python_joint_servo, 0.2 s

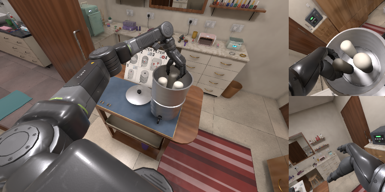R joints 13 50 70 139 -98 91 -104, 282 -369 1372, 75 60 -30, 67 -67 32, 96, tips 15 -12 123, 21 106 124, 4 106 125, -13 107 122, -28 104 102. L joints 86 26 -74 52 112 -85 -67, 573 169 1088, 0 0 -100, 5 100 0, 42, tips 16 -17 125, 24 -75 125, 6 -74 125, -10 -42 56, -22 -42 51. Torso joints 379. Base. Head 30 48. Camera 60 72 1471, 58 32 -75, 50 -87 2
right.servo_j([0.227, 0.872, 1.225, 2.423, -1.717, 1.597, -1.819])
right.gripper.move(0.096)
right.move_thumb(0.015, -0.012, 0.123)
right.move_index(0.021, 0.106, 0.124)
right.move_middle(0.004, 0.106, 0.125)
right.move_ring(-0.013, 0.107, 0.122)
right.move_little(-0.028, 0.104, 0.102)
left.servo_j([1.505, 0.459, -1.298, 0.912, 1.948, -1.484, -1.168])
left.gripper.move(0.042)
left.move_thumb(0.016, -0.017, 0.125)
left.move_index(0.024, -0.075, 0.125)
left.move_middle(0.006, -0.074, 0.125)
left.move_ring(-0.010, -0.042, 0.056)
left.move_little(-0.022, -0.042, 0.051)
torso.move(0.379)
base.move(0.000, 0.000, 0.000)
head.move(0.522, 0.839)

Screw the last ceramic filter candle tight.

right.servo_j([0.227, 0.871, 1.226, 2.420, -1.716, 1.596, -1.822])
left.servo_j([1.504, 0.451, -1.298, 0.911, 1.946, -1.481, -1.165])
left.gripper.move(0.028)
left.move_thumb(0.016, -0.035, 0.121)
left.move_index(0.023, -0.067, 0.124)
left.move_middle(0.006, -0.066, 0.123)
left.move_ring(-0.010, -0.043, 0.056)
left.move_little(-0.021, -0.041, 0.052)
